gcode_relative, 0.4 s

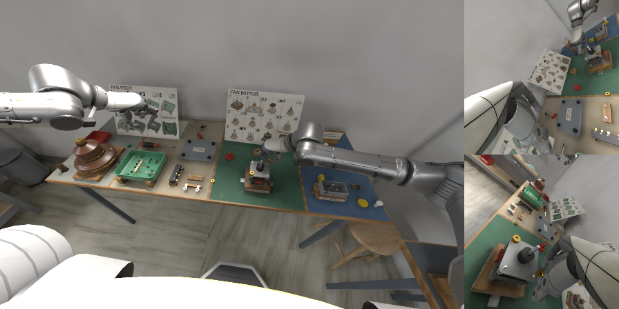R 591 -94 136, 14 -4 -99, 33 94 1, 6, tips 17 35 122, 18 65 123, 7 48 70, -11 45 62. L 547 383 329, 27 8 -96, -71 69 -14, 21, tips 16 -25 122, 17 -77 124, 7 -47 80, -11 -44 71. Base. Head 7 49. Camera 133 11 681, 65 8 -75, 13 -99 0

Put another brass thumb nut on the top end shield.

T1 G91 G1 X-1.5 Y0.5 Z-5.2 A0.5 B-0.4 C0.0 S0.0
